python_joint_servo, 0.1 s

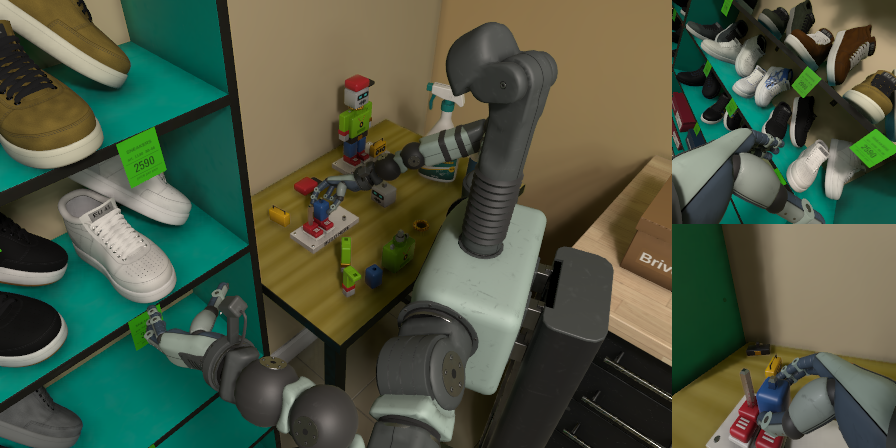R joints 84 89 67 108 4 -4 -38, 491 -338 81, 26 73 -63, 94 -34 0, 40, tips 13 13 104, 20 65 106, 6 66 105, -8 34 55. L joints 147 104 99 139 72 -13 41, 375 303 436, 55 -82 -12, -77 -56 30, 81, tips 13 10 103, 18 -89 104, 3 -89 105, -11 -90 102. Torso joints 818. Base. Camera 8 647 986, 31 -68 -66, -91 -42 1
right.servo_j([1.473, 1.559, 1.172, 1.883, 0.070, -0.071, -0.667])
right.gripper.move(0.040)
right.move_thumb(0.013, 0.013, 0.104)
right.move_index(0.020, 0.065, 0.106)
right.move_middle(0.006, 0.066, 0.105)
right.move_ring(-0.008, 0.034, 0.055)
left.servo_j([2.563, 1.812, 1.736, 2.420, 1.255, -0.226, 0.708])
left.gripper.move(0.081)
left.move_thumb(0.013, 0.010, 0.103)
left.move_index(0.018, -0.089, 0.104)
left.move_middle(0.003, -0.089, 0.105)
left.move_ring(-0.011, -0.090, 0.102)
torso.move(0.818)
base.move(0.000, 0.000, 0.000)

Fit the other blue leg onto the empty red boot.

right.servo_j([1.496, 1.587, 1.191, 1.894, 0.118, -0.075, -0.665])
right.gripper.move(0.044)
right.move_thumb(0.013, 0.011, 0.104)
right.move_index(0.020, 0.068, 0.106)
right.move_middle(0.006, 0.068, 0.105)
left.servo_j([2.565, 1.808, 1.740, 2.417, 1.258, -0.228, 0.711])
torso.move(0.817)
